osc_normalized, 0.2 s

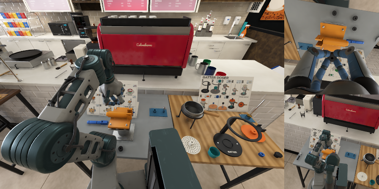R 10 -380 314, -7 -20 -98, 67 -74 11, 21, tips 0 -19 156, 21 0 156, 0 21 157, -19 0 157. Base. Head -98 39. Camera -72 78 723, -10 -77 -64, -99 13 0

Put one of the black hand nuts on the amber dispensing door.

[-0.144, 0.232, -0.157, 0.122, -0.044, -0.079, 0.93, 0.000, 0.000, 0.000, 0.000, 0.000, 0.000, 0.000, 0.000, 0.000, 0.000, 0.000, 0.000, 0.000, 0.000, 0.000, 0.000, 0.000]
